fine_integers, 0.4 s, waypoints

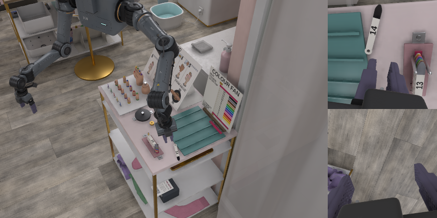R 526 -261 696, 0 0 -100, 0 -100 0, 94. L 425 675 869, -12 7 -99, 70 -70 -14, 20. Base. Camera 1297 1164 2097, -60 -36 -71, -51 86 0
52556,-26059,69640,-31409,0,2,9400,42492,67523,86919,-27910,-11683,1330,1977,0,0,0

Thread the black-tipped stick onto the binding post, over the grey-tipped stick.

52606,-26084,69710,-31405,-1,0,9400,41633,70961,83119,-27939,-10219,1950,1977,1,3,5
